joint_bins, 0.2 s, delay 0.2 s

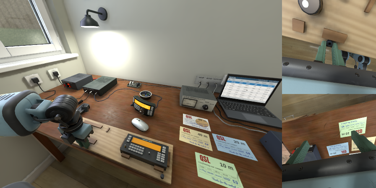R joints 144 68 -82 122 -70 107 -122, 412 -317 193, 0 0 -100, 0 100 0, 110. L joints 138 78 -107 133 -91 84 57, 385 340 26, 0 -1 -100, 5 -100 1, 16. Torso joints 265. Base. Camera 241 28 436, 80 26 -53, 31 -95 0

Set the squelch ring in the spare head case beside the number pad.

128 128 128 128 128 128 128 255 135 127 137 128 140 138 111 28 128 128 128 128
